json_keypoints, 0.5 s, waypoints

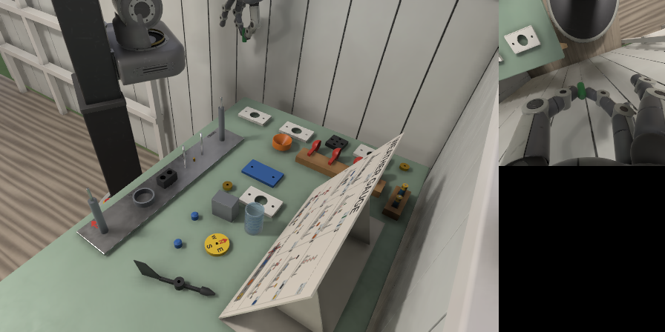R 403 11 216, -1 7 -100, -15 99 7, 9, tips 0 -18 175, 30 94 176, 0 14 177, -30 94 176. Base. Camera -125 -1028 665, 36 64 -68, 89 -45 4
{"arm": {"points": [404.2, 2.4, 336.0, 405.1, -3.1, 215.2, 400.8, 25.0, 217.3], "thumb": [0.0, -17.8, 174.9], "index": [30.3, 94.2, 175.9], "middle": [0.0, 14.0, 176.7], "ring": [-30.3, 94.2, 176.0]}, "base": [0.0, 0.0, 0.000]}

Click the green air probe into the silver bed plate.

{"arm": {"points": [366.7, -133.2, 338.3, 366.1, -135.3, 217.9, 374.4, -117.2, 219.2], "thumb": [0.0, 5.9, 163.8], "middle": [0.0, -22.8, 155.7], "ring": [-30.3, 94.3, 176.0]}, "base": [0.2, 0.0, 0.000]}
